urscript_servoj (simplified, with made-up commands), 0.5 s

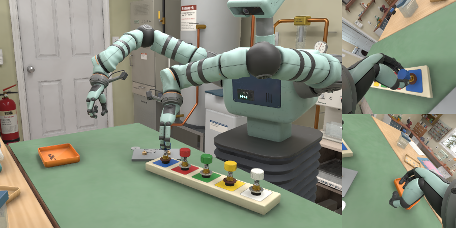R joints -51 128 48 96 138 -37 6, 528 -352 981, -5 17 -98, 96 29 0, 14, tips 15 20 90, 14 58 91, 5 36 63. L joints 114 15 -90 83 116 -120 169, 497 -73 945, 0 0 -100, -80 -60 0, 26, tips 15 -19 105, 20 -59 106, 5 -58 105. Torso joints 205. Base. Camera 1191 576 1263, -72 -65 -23, -67 74 0
right: servoj([-0.8959, 2.2272, 0.8385, 1.6674, 2.4028, -0.6404, 0.1045])
right: rq_move(209)
right: set_thumb([0.015, 0.020, 0.090])
right: set_index([0.014, 0.058, 0.091])
right: set_middle([0.005, 0.036, 0.063])
left: servoj([1.9811, 0.2571, -1.5661, 1.4443, 2.0164, -2.0899, 2.9416])
left: rq_move(171)
left: set_thumb([0.015, -0.019, 0.105])
left: set_index([0.020, -0.059, 0.106])
left: set_middle([0.005, -0.058, 0.105])
set_torso([0.205])
set_base([0.000, 0.000, 0.0000])

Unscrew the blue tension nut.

right: servoj([-0.8982, 2.2261, 0.8397, 1.6659, 2.4053, -0.6407, 0.1010])
right: rq_move(210)
right: set_middle([0.005, 0.036, 0.062])
left: servoj([1.7069, 0.4890, -1.3189, 1.7604, 1.4619, -1.7287, 1.9933])
left: rq_move(151)
left: set_thumb([0.013, -0.017, 0.105])
left: set_index([0.020, -0.063, 0.106])
left: set_middle([0.005, -0.062, 0.106])
set_base([0.000, 0.000, -0.0001])
